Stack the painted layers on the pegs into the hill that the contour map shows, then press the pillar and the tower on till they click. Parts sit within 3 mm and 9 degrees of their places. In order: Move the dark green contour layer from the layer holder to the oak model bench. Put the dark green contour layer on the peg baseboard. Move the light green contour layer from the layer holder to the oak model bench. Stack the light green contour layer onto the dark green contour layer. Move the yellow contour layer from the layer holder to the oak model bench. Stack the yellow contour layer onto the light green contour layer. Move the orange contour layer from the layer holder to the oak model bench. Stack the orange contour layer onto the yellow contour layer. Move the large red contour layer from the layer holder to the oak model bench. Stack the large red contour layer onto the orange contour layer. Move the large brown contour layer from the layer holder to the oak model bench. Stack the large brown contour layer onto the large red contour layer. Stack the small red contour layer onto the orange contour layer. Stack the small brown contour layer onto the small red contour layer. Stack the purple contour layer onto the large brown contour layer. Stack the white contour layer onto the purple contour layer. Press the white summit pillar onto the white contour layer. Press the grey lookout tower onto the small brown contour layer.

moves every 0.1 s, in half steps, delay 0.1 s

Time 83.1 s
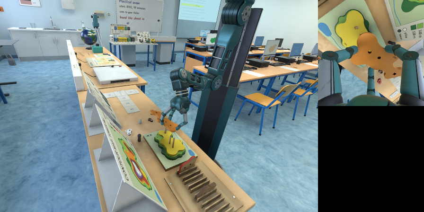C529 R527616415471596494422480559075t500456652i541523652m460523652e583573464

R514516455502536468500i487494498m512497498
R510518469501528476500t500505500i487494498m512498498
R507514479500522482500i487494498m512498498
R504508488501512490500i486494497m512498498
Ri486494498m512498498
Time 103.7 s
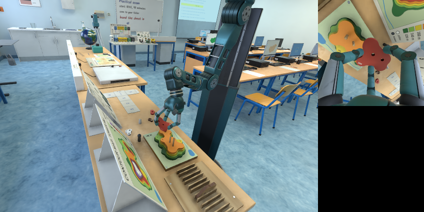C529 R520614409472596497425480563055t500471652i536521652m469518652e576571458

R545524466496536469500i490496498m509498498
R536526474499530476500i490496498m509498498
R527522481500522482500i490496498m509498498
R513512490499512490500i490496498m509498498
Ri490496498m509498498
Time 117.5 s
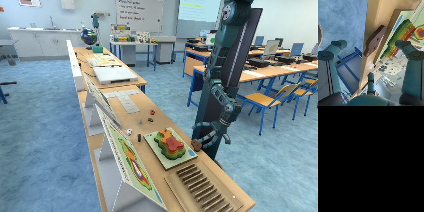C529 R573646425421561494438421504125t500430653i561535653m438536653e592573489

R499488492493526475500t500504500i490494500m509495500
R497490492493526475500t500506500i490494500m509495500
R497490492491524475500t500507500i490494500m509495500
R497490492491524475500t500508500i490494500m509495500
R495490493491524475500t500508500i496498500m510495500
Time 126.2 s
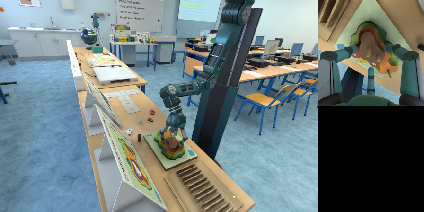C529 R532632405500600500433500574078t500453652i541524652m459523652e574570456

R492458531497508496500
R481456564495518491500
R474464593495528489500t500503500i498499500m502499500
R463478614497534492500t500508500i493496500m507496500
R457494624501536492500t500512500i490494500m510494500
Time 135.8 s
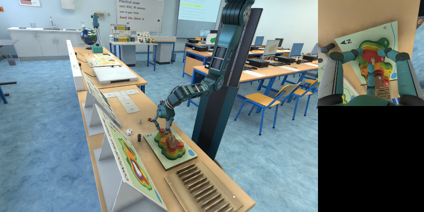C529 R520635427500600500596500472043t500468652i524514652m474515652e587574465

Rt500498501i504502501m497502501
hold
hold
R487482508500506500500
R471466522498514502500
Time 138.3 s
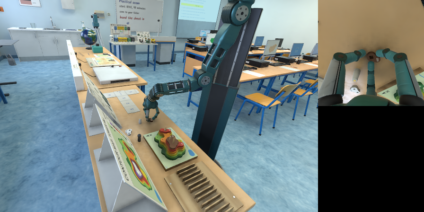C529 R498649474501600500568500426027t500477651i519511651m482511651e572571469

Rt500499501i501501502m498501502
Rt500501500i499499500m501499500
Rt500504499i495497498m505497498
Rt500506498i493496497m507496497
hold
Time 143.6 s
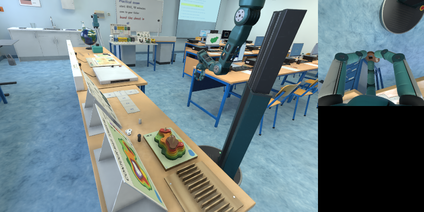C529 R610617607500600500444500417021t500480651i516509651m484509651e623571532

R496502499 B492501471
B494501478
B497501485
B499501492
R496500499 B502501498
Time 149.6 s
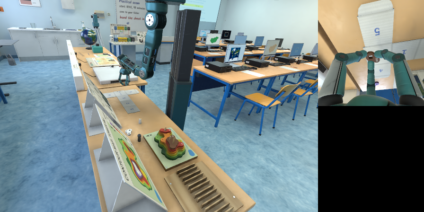C529 R436634582493600495478494403021t500480651i516509651m484509651e487587528

R498522375482526518500m506498497
R501520373480528515500m506498497
R501520371480528514500m506498497
R503518371480526514500m505498498
R503516371478524511500m505498498
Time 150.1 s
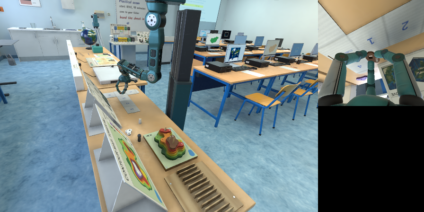C529 R435639548476596484457475413021t500480651i516509651m485509651e502589517

R505512372477524509500m505498498
R509510370477524507500m506498498
R513508371475524505500m506498498
R517506371476522501500m506498497
R525502372476522499500m506498497
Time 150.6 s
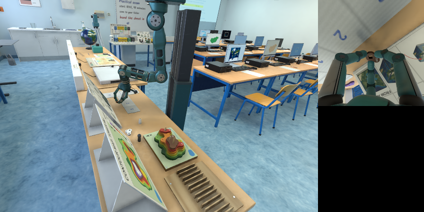C529 R437642513464590474441457432021t500480651i516509651m484509651e514587520

R535498373476524497500m506498497
R548492379477524493500m505498498
R561486387477524491500m505498498
R574480395479524487500m506498498
R582474402482524484500m506498498
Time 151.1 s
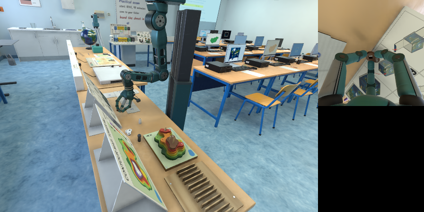C529 R449641481460585467427449456021t500480651i516509651m485509651e514587529

R587468407485524480500m506498498
R590464411487524478500m506498497
R594462414491524475500m506498497
R596460416496524471500m506498497
R597458420500522470500m506498498
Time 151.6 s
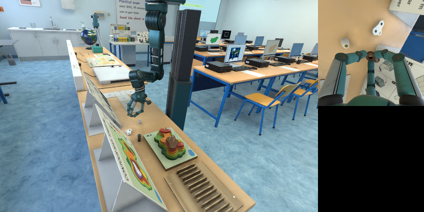C529 R473633457467588467411459480021t500480651i516509651m485509651e505588530

R599458422504522470500i496497498m506498498
R603462425510524469500i496497498m506498498
R602466429514524470500i496497498m506498497
R597476436518522472500i496497498m506498497
R590488443520520474500i496497498m506498497
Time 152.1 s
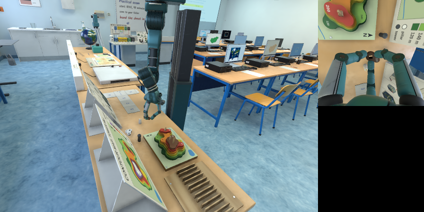C529 R500623438484597480401484500021t500480651i516509651m485509651e498588511

R579502454519518480500i496497498m506498497
R566510462516516484500i496497498m506498498
R552514473512514487500i496497498m506498498
R537512481509510491500i496497498m506498498
R517506490i496497498m506498497
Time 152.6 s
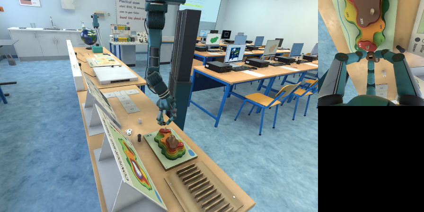C529 R520624428498600498401498515021t500480651i516509651m484509651e500585495

R504500497i496497498m506498497
Ri496497498m506498497
Ri496497498m506498497
Ri496497498m506498498
R498500498i496497498m506498498
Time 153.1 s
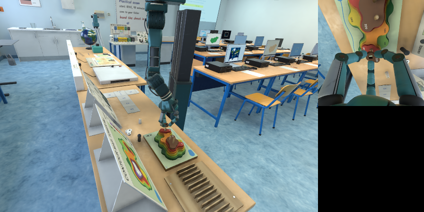C529 R522624427500600500401500516021t500480651i516509651m485509651e501585493

R496502497i496497498m506498498
R496506499i496497498m506498497
R498510500i496497498m506498497
R500514500i496497498m506498497
R500518500i496496498m506498498
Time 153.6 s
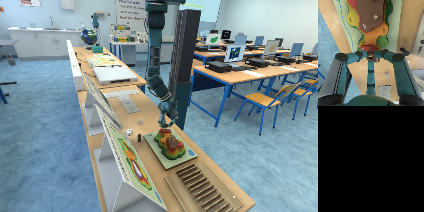C529 R522626426500600500401500516021t500480651i516509651m485509651e501585493

R500522502i496496498m506498498
R500522500i496496498m506498498
R500520500i496496498m506498497
R500516500498498500500i496496498m506498497
R500510500i496496498m506498497
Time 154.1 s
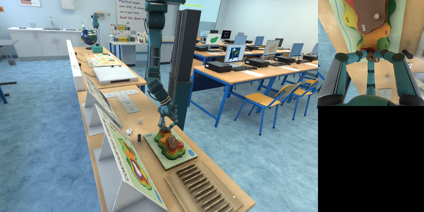C529 R522631426500600500401500516021t500480651i516509651m484509651e500585494

Ri496496498m506498498
R500500500i496496498m506498498
Ri496496498m506498498
Rt500502499i497498499m504499498
Rt500501500i499499500m501500500
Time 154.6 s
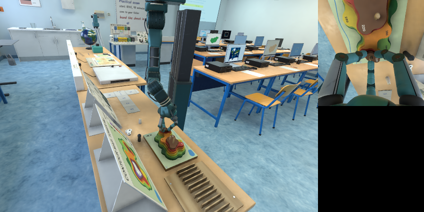C529 R522632426500600499401500516021t500480651i516509651m484509651e500585495

Rt500499500i501500500m499500500
Rt500498500i501501500m499501500
Rt500498500i502501500m498501500
Rt500497500i502501500m498501500
Ri503501500m498501500
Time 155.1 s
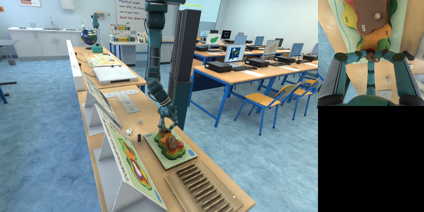C529 R522632426500600499401500516025t500478651i518510651m483510651e500585495

Rt500497500i504502500m496502500
Rt500497501i504502501m496502501
Ri503502501m496502501
hold
hold
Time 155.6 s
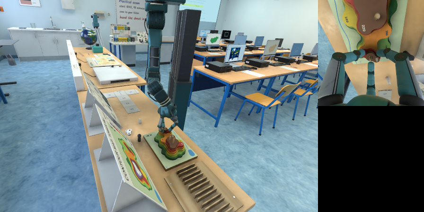C529 R522632426500600499401500516035t500474652i522513652m478513652e500585495

R490478497496500503500t500495500i504502500m496502500
R477452491491496509500t500490500i507504500m493504500
R452436482480492515500t500492500
R427430472471488522500t500496500
R407430472468486530500
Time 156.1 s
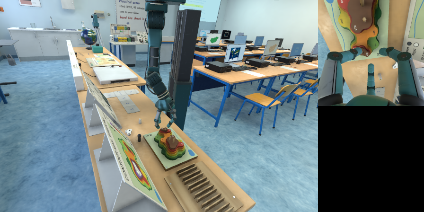C529 R514622423492599488401494512051t500465652i528516652m472516652e500585494

R397432472467486536500
R392436476467486538500
R388438477469486538500
R386442481472488541500
R383444485476488541500
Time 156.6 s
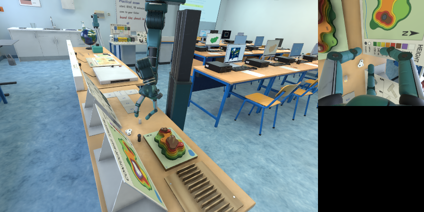C529 R485604415466583457407465505052t500465652i530517652m471517652e496585496

R383444487480486542500
R382444489482486542500
R382444492486486543500
R382444494488486543500
R381444496494484544500
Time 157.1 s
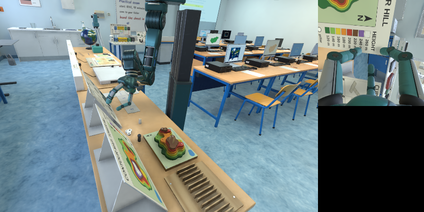C529 R453588412447558438426433502052t500465652i530517652m471517652e490585495

R381446500498482542500
R378450504505480541500
R378454510509480541500
R376462524515478540500
R376474538519474539500
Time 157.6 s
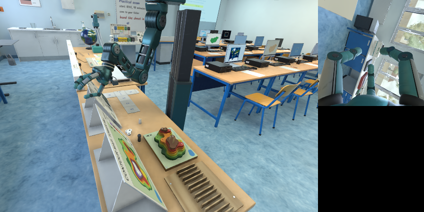C529 R420574412441537428457410489052t500465652i530517652m471517652e478581491

R380486553526472536500
R386498566530472532500
R395506579533472527500
R400510586535472523500
R407514593540472517500
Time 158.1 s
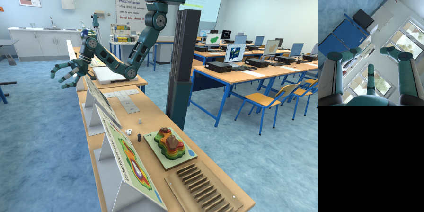C529 R389572429450540423491409458052t500465652i530517652m471517652e461575493

R414516600543472514500
R420520604541472509500
R425522607541472507500
R433524610544472506500
R439528611542472502500
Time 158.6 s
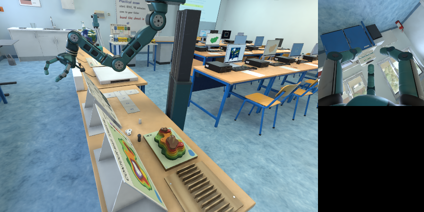C529 R367578457465564431515431429052t500465652i530517652m471517652e444566500

R445534612540474499500
R453538613540474499500
R461544614538472499500
R469552615536472499500
R479560612533474498500
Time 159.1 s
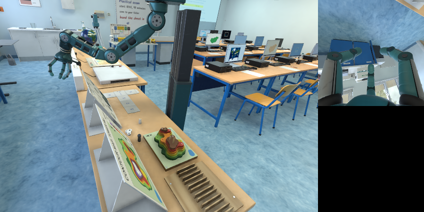C529 R354589488482585451536460416052t500465652i530517652m471517652e433556509

R489564612531474498500
R500570609526474499500
R508574606524476499500
R519578603522476499500
R527578600522476499500
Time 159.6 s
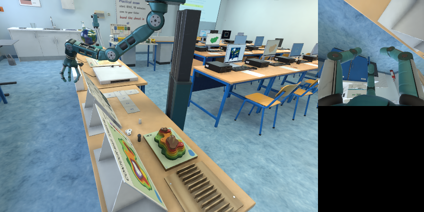C529 R353608519493595471556479419052t500465652i530517652m471517652e432556519

R536582597522478499500
R538580594520478499500
R541578586520478499500
R540574578518478500500
R540566566516480500500
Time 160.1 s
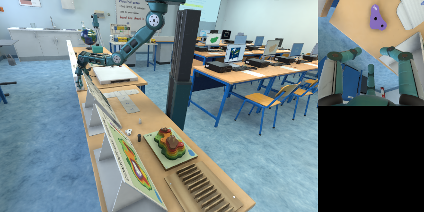C529 R363629545500599489572493431052t500465652i530517652m471517652e439564528

R533554555514482500500
R527542542512486502500
R520534531510490501500
R512520518
hold
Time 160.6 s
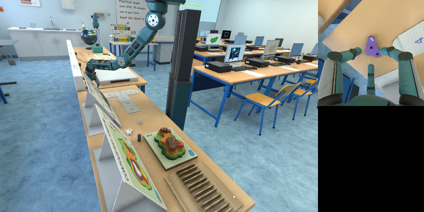C529 R370642557500600500581499441052t500465652i530517652m471517652e447570532

hold
hold
R500516500
R500534500t500502500i498499500m502499500
R500538500t500501500
R500532500t500505499i494497499m506497499
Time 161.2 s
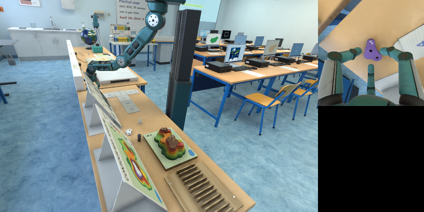C529 R370646558500600500580500441052t500465652i529517652m471517652e446569532

R500518500t500503500i498499500m502499500
Ri497498499m503498499
Rt500505499i494496498m507496498
Rt500506498i493496498
Ri494496498m506496498
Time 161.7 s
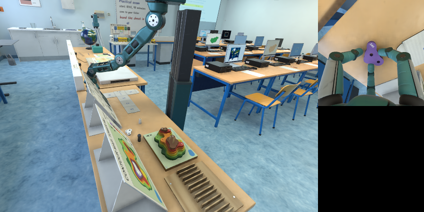C529 R370649558500600500580500441041t500469652i524514651m476514651e444567533

Rt500505499
Ri495497499m505497499
hold
Rt500504499
R504494499498504500500
R510476497496508499500
R527460493492520503500i494497498
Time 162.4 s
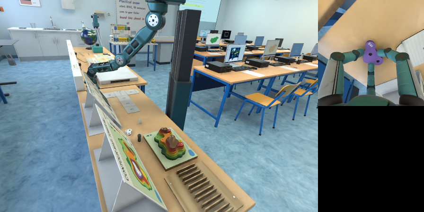C529 R370649558500600499580500440037t500472651i523513651m478513651e444568532

R552452485483536506500
R576450476475550507500
R595448466471558506500
R607452456469560506500
R610460444467560504500
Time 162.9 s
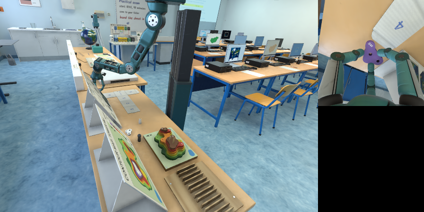C529 R386637552491598484554491416037t500472651i523513651m478513651e464580529

R606466431467560502500
R598476418467558502500
R589486407470556500500
R578496397470554498500
R569502388468554498500
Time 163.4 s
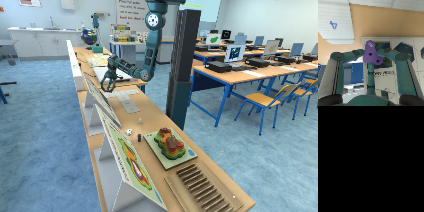C529 R412628533473590467505467406037t500472651i523513651m478513651e491588521

R562506383468552496500
R556510384471548494500
R551512388473546494500
R551510392473544492500i494497498m506498498
R552508396475540493500
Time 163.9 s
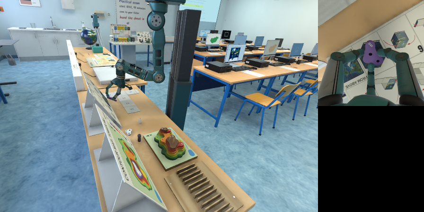C529 R428630503458582461463445425037t500472651i523513651m478513651e510588520

R554506400477538491500
R557504407477538489500i494497498m506498498
R560500411478536485500i494497498m506498498
R562496413480536483500i493497498m506498498
R566492414482536482500i493497498m506498498
